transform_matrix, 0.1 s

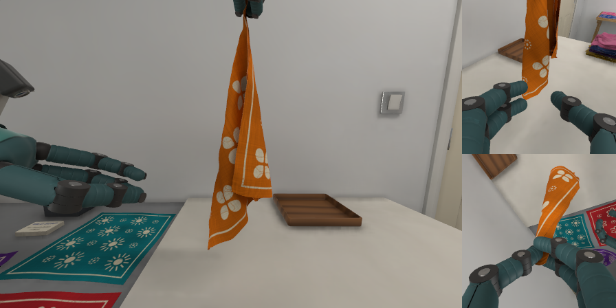R 454 -27 1256, 46 20 -87, -83 46 -33, 0, tips 0 -4 143, 12 2 144, -12 7 146. L 388 121 1017, 48 -79 -38, -86 -51 -2, 26, tips 0 22 146, 12 -21 147, -12 -21 147. Base. Head 0 8. Camera 200 0 1082, 99 0 -14, 0 -100 0
right matrix: -0.331 -0.826 0.457 0.454 -0.867 0.458 0.199 -0.027 -0.373 -0.330 -0.867 1.256; gripper: 0.000; thumb: 0.000 -0.004 0.143; index: 0.012 0.002 0.144; middle: -0.012 0.007 0.146
left matrix: 0.178 -0.857 0.484 0.388 -0.339 -0.515 -0.787 0.121 0.924 -0.024 -0.382 1.017; gripper: 0.026; thumb: 0.000 0.022 0.146; index: 0.012 -0.021 0.147; middle: -0.012 -0.021 0.147
base: 0.000 0.000 0.000
head: 0.001 0.139

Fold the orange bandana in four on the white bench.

right matrix: -0.433 -0.773 0.463 0.454 -0.806 0.562 0.185 -0.026 -0.403 -0.293 -0.867 1.256; thumb: 0.000 0.005 0.138; index: 0.012 -0.004 0.142; middle: -0.012 -0.004 0.141
left matrix: 0.178 -0.857 0.484 0.388 -0.339 -0.515 -0.788 0.121 0.924 -0.024 -0.382 1.017; thumb: 0.000 0.023 0.146; index: 0.012 -0.022 0.147; middle: -0.012 -0.022 0.147
